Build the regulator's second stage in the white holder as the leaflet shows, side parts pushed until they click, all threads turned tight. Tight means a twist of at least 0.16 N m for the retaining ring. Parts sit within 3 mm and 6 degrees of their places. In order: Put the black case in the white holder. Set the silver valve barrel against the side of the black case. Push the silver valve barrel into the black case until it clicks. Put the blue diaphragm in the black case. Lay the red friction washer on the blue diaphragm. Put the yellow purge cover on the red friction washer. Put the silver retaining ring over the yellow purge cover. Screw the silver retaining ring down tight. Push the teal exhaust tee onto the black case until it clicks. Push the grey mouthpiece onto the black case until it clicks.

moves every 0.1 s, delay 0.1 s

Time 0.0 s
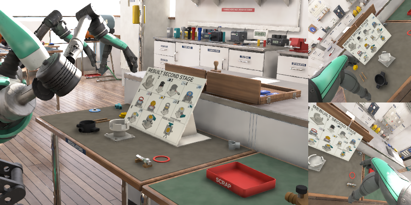C513 R466547606499600500594501534096t515488623i521606624m504606625r487607622l472604602e434539523 L420554682500600500406500466096t515512623i521394624m504394625r487393622l472396602e346547729

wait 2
Li501500500r500511501l500502501
Li502500500m501500500r500542494l502524507
Li502500500m502500500r502563467l506554496
Lr503550448l507560468
Ll505537455
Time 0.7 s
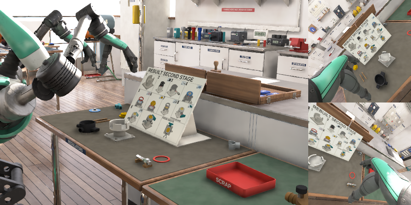C513 R466547606499600500594501534096t515488623i521606624m504606625r487607622l472604602e434539523 L420554682500600500406500466096t515512623i523395624m505394625r488451602l476439605e346547729

Ll501510465
Ll500500486
Lr500499495l500499494
hold
R500501500 L500501500
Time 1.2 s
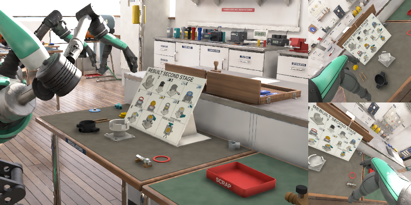C513 R466547606499600500594501534096t515488623i521606624m504606625r487607622l472604602e434539523 L420554682500600500406500466096t515512623i523394624m506394625r490460568l479461561e346547729

Re498496497 Le496496500
R500501500e497492496 Le494492500
Re495488495 L500499500e491489500
Re495489494 Le491489500
R501502500e495487494 Le490487500
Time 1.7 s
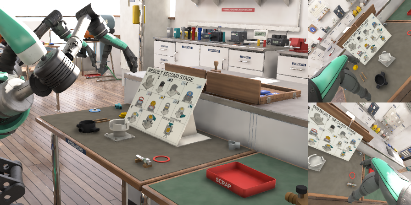C513 R466547606499600500594501534096t515488623i521606624m504606625r487607622l472604602e433536521 L420554682500600500406500466096t515512623i523394624m506394625r490460566l479461560e344544729

Re494485493 Le489485500
R500501500e493482493 L500501500e488483499
R499502499e493482493 Le488482499
Re492480493 Le488480499
Re492480494 Le488479498
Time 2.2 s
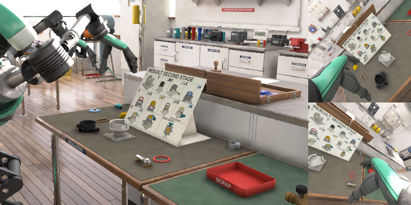C513 R466548606499600500594501534096t515488623i521606624m504606625r487607622l472604602e430529518 L421555682500600500406500466096t515512623i523394624m506394625r490460566l479461560e339537729

Re493482495 Le490481498
Re494484496 L500500500e492483499
R500500500e494482496 Le492482499
Re493480496 Le492479498
R499500499e494480496 Le492479498
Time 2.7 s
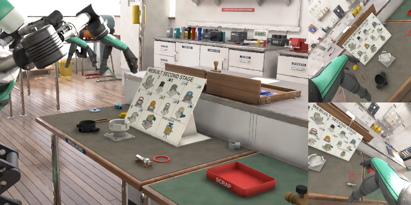C513 R466548606499600500594501534096t515488623i521606624m504606625r487607622l472604602e427519516 L421555682500600500406499466096t515512623i523394624m506394625r490460566l479461560e334527729

R499500499e494480497 Le493479498
Re494479497 L500499500e493478498
R500500500e495481498 Le495480497
R499500500e496485499 Le496484498
Re497489499 L500500500e497488499
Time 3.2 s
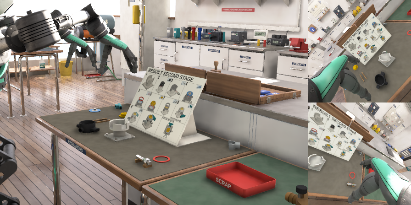C513 R466548606499600500594501534096t515488623i521606624m504606625r487607622l472604602e424509514 L420555682500600500406500466096t515512623i523394624m506394625r490460566l479461560e330516727

R500499500e498491499 Le498490498
Re498493499
hold
R500498500e499497500 Le500497500
hold
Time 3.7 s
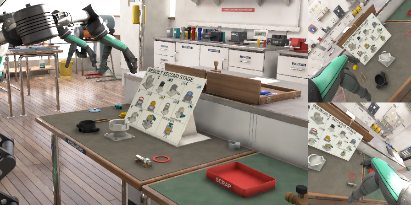C513 R466548606499600500594501534096t515488623i521606624m504606625r487607622l472604602e423505514 L420555682500600500406500466096t515512623i523394624m506394625r490460566l479461560e329512727

hold
hold
hold
L500503501500502500500t500499500i500503501m500501500
L501510501500506500500t500494501i500508501m500507500
L502523501501513500500t500490501m500510500
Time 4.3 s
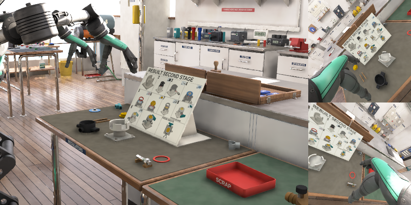C513 R466548606499600500594501534096t515488623i521606624m504606625r487607622l472604602e423504514 L421555682500600500406500467096t515512623i523395624m506394625r490460566l479461560e329512727

L503534502501520500500t500492501i501505500m500505500
L503542503500524499500t500499500i501500500
L504545504500525499500t500488501i500507501m500506500r500500498l500500499
L504546503500525499500t500499500i500501500m500502500r499500500l501500500
L504545503500526500500t500491501i500504500m500504500r500500499l500500499
